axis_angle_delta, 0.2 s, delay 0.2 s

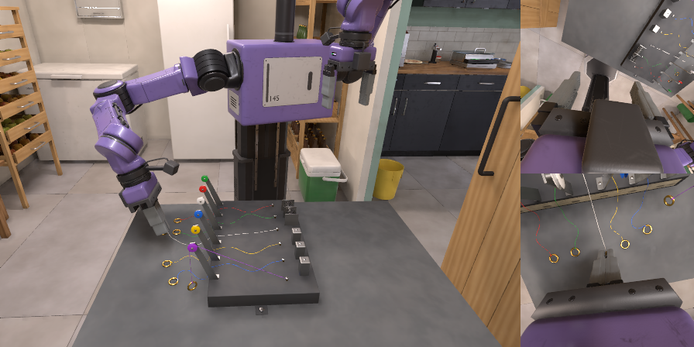R 417 -459 917, 20 28 -94, 95 -30 12, 3. L 424 -4 1181, 0 0 -100, 0 -100 0, 94. Base. Camera 1078 -482 1376, -83 33 -45, 36 93 2

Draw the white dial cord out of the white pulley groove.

right position: -0.3 -0.2 -4.4; rotation: -1.00 0.01 -0.02 3.9; gripper: 1.9
left position: 0.0 0.0 0.0
base: 0.0 0.0 0.0
